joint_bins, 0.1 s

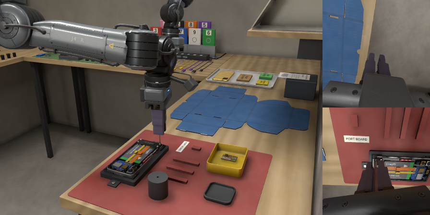R joints 14 7 -22 76 -71 -78 -102, 413 -111 72, 0 0 -100, 22 -97 0, 12. L joints 45 63 -92 117 -49 -29 40, 269 248 126, 0 -17 -99, -100 -1 0, 10. Torso joints 707. Base. Camera 754 -761 426, -42 83 -37, 89 45 -2

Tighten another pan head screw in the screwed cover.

124 125 133 130 137 123 142 0 128 128 128 128 128 128 128 27 128 128 128 128
